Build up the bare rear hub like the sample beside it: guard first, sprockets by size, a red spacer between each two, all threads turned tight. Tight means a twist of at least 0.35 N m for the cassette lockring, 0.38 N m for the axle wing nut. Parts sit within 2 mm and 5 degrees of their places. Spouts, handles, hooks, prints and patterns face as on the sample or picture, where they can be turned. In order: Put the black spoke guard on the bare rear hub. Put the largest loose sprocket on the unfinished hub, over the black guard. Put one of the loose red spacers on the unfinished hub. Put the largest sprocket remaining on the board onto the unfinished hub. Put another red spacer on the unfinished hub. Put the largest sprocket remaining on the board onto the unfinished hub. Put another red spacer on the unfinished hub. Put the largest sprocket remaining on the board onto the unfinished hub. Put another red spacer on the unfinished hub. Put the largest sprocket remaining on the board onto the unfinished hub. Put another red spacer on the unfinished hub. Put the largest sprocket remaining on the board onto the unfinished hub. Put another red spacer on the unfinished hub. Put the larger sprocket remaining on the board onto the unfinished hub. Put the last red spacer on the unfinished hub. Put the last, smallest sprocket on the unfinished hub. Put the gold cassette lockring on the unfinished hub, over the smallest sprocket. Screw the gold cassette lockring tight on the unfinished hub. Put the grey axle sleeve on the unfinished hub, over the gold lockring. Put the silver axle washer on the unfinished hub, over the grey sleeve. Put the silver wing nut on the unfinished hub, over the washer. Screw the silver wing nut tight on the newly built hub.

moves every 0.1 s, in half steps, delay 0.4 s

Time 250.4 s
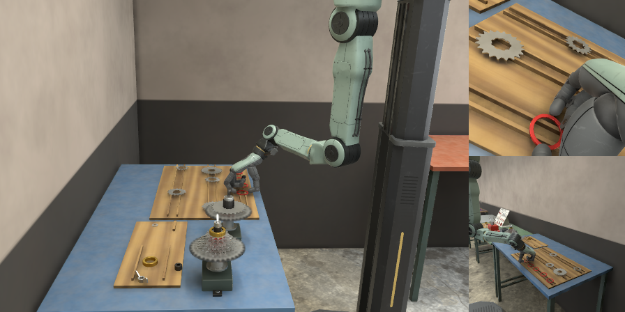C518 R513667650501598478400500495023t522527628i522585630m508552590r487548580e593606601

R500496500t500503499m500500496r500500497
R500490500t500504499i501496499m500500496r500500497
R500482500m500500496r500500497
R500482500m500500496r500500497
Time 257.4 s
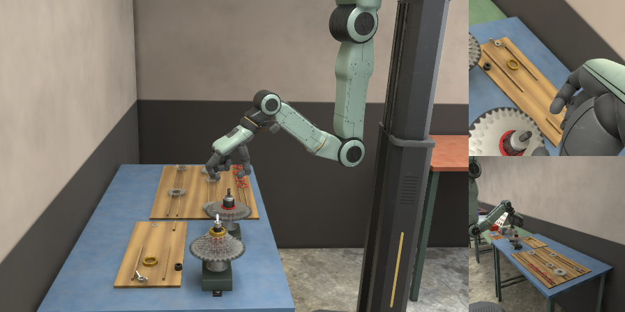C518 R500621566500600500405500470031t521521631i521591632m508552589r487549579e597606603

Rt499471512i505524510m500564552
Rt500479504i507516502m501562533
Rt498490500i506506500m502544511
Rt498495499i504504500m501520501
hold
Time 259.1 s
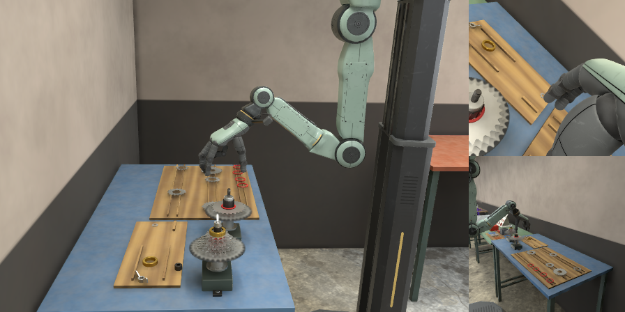C518 R496620591500600499404500473104t520495649i530618650m508618650r487549579e598606601

R486516602502508502500
R486516600500508500500
R484518600500508500500
R484520600502508500500
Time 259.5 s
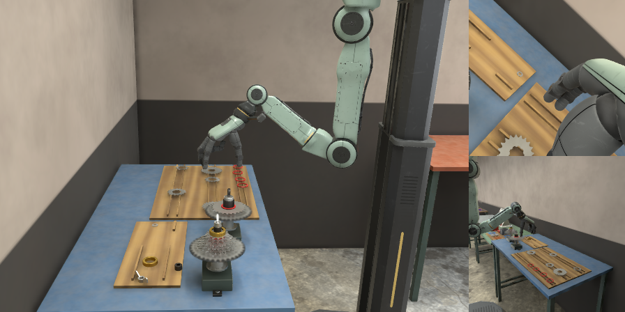C518 R493623614500600499402500478102t520496649i531617650m508617650r487549579e593606601

R486522600502508500500
R486522600502508500500
R488524600502508500500
R488526598502508500500
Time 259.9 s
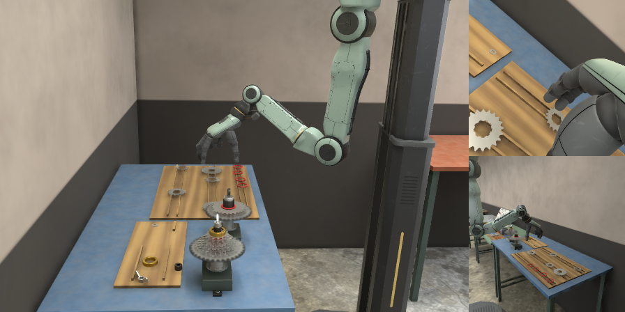C518 R490627637499600498401499484103t520495649i531617650m508617650r487549579e585606606

R486526598502508502500
R486528598502506502500
R486532596502506500500
R486534596502508500500
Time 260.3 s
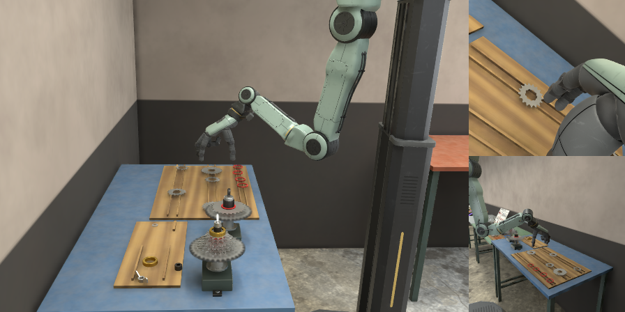C518 R487632659500600498401499490103t520495649i531617650m508617650r487549579e577604615

R486536596502506500500
R485540592502506500500
R487544590502506502500
R488548580502504502500
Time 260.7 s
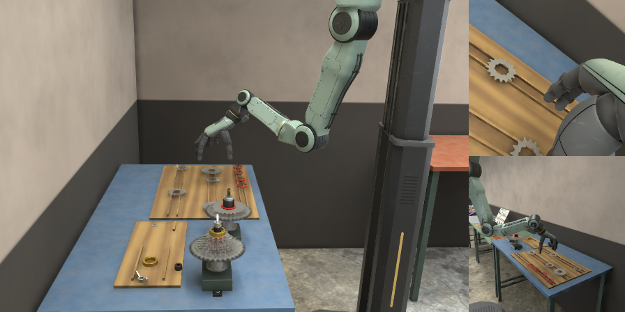C518 R484639681499600498400499494103t520495649i531617650m508617650r487549579e570601627

R489550567502504500500
R493548547
R494540525
R495524509
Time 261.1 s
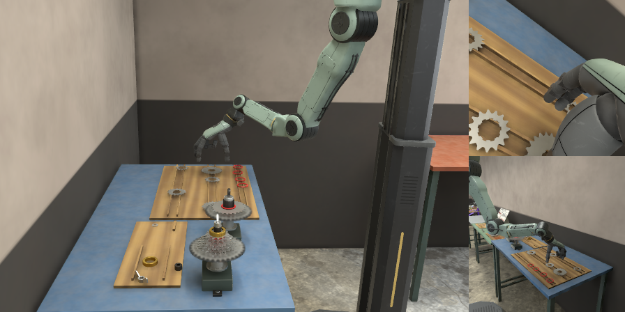C518 R481648703499600498400499499103t520495649i531617650m508617650r487549579e564594641

hold
R500500498
hold
R500502500
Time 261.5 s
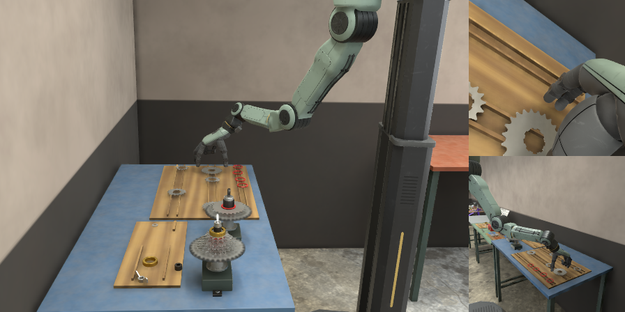C518 R480658714499600497400499501103t520495649i531617650m508617650r487549579e559588650

R500510500
R500520500
R500524500
R500522498
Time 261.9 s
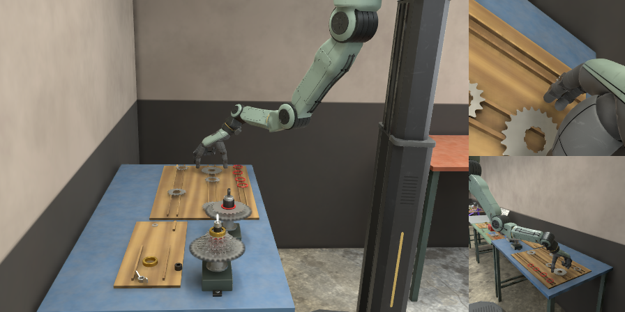C518 R480659714499600498400499501103t520495649i531617650m508617650r487549579e559588650

hold
R500502500
hold
hold
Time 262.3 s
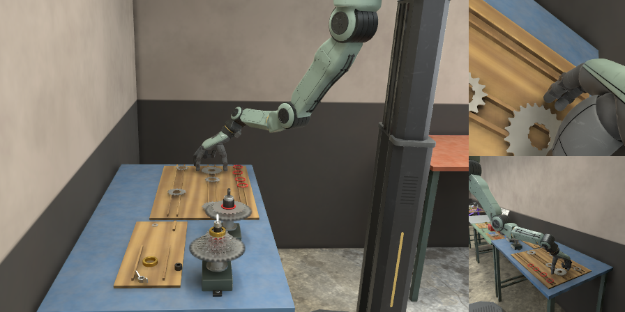C518 R480663714499600498400499501103t520495649i531617650m508617650r487549579e558587651

Rt500502500i500496500m500496500
Rt500506500i500493500m500493500
Rt500509500i500491500m500489500
Rt500510500i500495500m500489501
Rt500506500i500499500m500495500
Rt500501500i500498500m500499500
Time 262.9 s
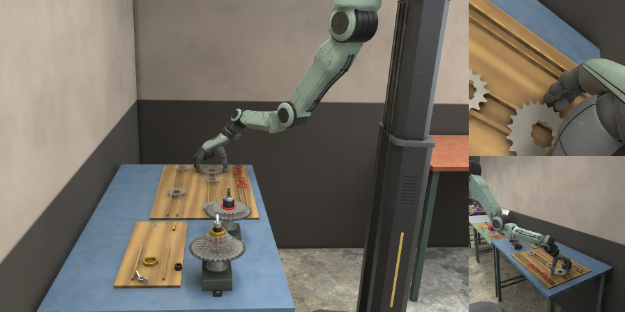C518 R480664714499600499400499501102t520495649i530616650m508617649r487549579e558587651

Rt500504501i500496501m500497500r500500498
Rr500500496
Rt500507500i500496500m500496500
Rt500506500r500500497
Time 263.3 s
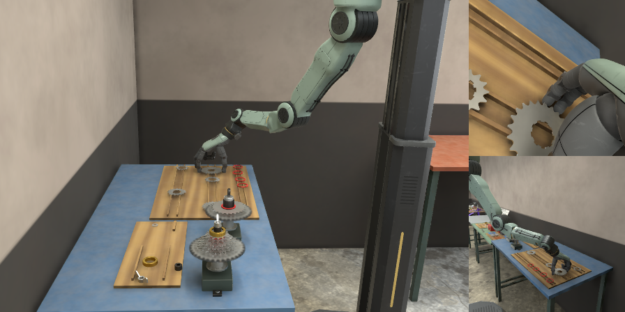C518 R480664714499600499400499501090t520501649i531610650m508609650r487549579e558587651

Rr500500497
hold
Rr500501497
R500498500
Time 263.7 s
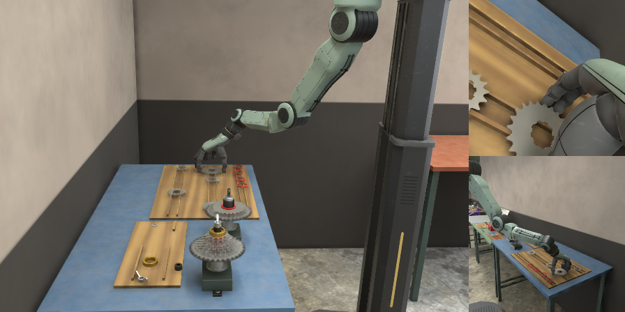C518 R480664714499600499400499501089t520501649i531609650m508610650r487549576e558587651

R500494500
R500490500
R500486500
R500486500
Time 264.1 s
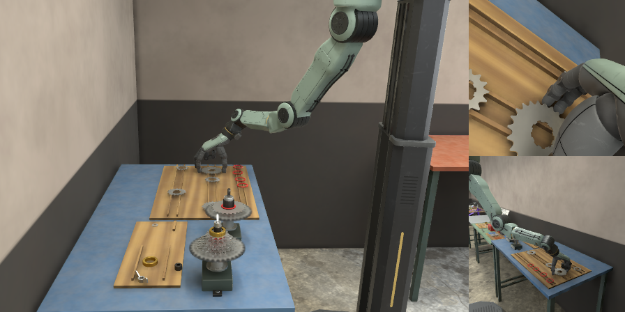C518 R480664714499600499400499501089t520501648i531609650m508609650r487549573e558587651

R498488500
hold
R500498500
hold
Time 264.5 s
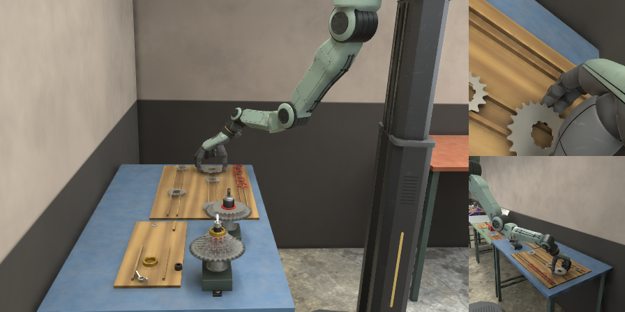C518 R480662714499600498400499501089t520501648i531609650m508609650r487550572e559587651

hold
R501480490
R504460478
R506450459500502500500
R508450441
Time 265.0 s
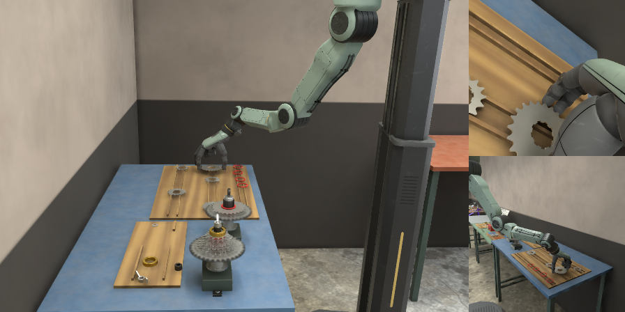C518 R480661714499600498400499501089t520501648i531609650m508609650r487550572e559587651

R509452429
R510456421500502500500
R511458410
R512458404498502498500
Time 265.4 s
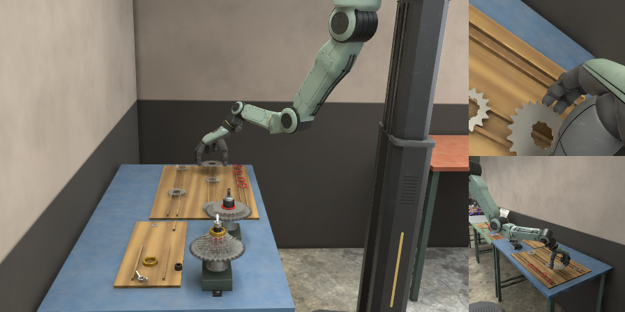C518 R481652708499600499400499502089t520501648i531609650m508609650r487550572e563594642

R512460400498502498500
R512464400500502500500
R514468398500504500500
R514468398
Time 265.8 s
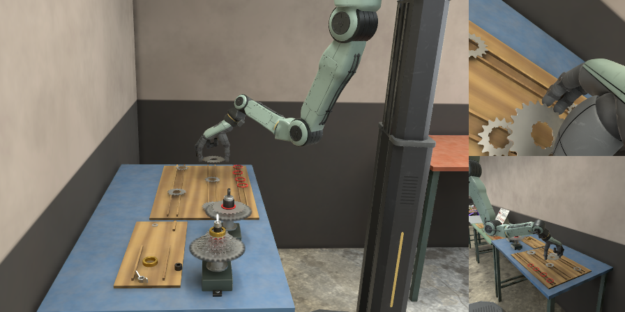C518 R483643692499600499400499503089t520501648i531609650m508609650r487550572e568599631

R514470398498502500500
R512474396498504500500
R514476396
R513476396500502498500
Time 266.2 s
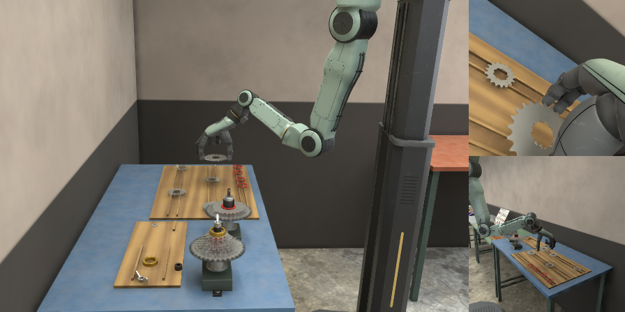C518 R486635670499600500400499506089t520501648i531609650m508609650r487550572e577604617

R514476398500502500500t501506501i499496501r500501499
R514478398498504500500
R514482398
R514484398500502500500
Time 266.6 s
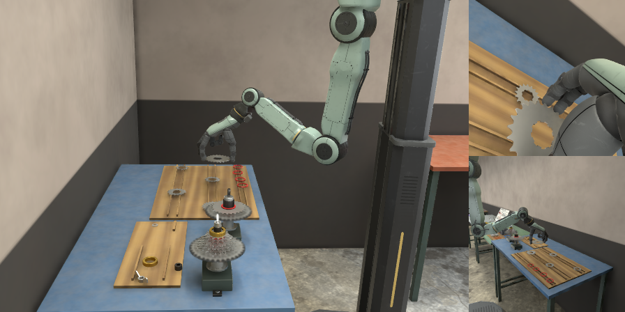C518 R489629647498600500400498508089t520501648i531609650m508609650r487550572e586606606

R512484402500502500500
R513486406498502500500
R513490408498502500500
R511492410498502500500
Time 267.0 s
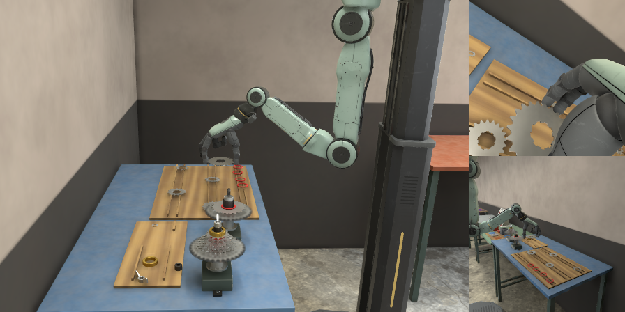C518 R492624624499600501401499511089t520500649i530609650m508609650r487551571e596606601

R511492412
R511494410498502500500
R511498410
R513502410500500498500
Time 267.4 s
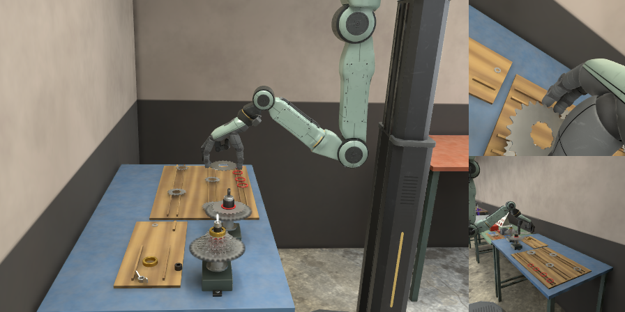C518 R495621600498600502401498514089t520500649i530609650m508609650r487551571e602606602

R513506408500500498500
R510512421
R506518441498500500500
R504526465
